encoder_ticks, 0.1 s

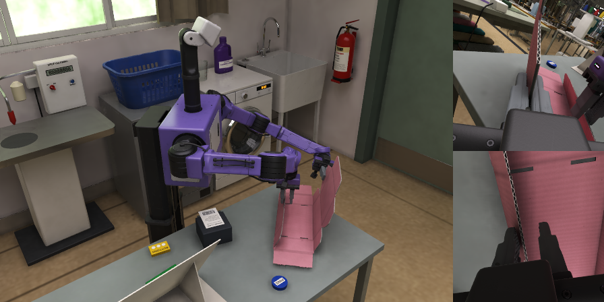R joints 92 5 65 90 -66 -78 15, 418 53 873, -1 0 -100, 100 2 -1, 26. L joints 49 36 116 51 7 -93 -69, 580 146 941, 2 -100 0, -97 -2 24, 6. Torso joints 809. Base. Camera 400 -1347 1889, -15 86 -49, 99 15 -3
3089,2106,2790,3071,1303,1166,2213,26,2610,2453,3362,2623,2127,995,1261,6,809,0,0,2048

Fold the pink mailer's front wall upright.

3050,2092,2794,2994,1291,1170,2159,26,2608,2442,3362,2603,2131,984,1256,4,812,0,0,2048
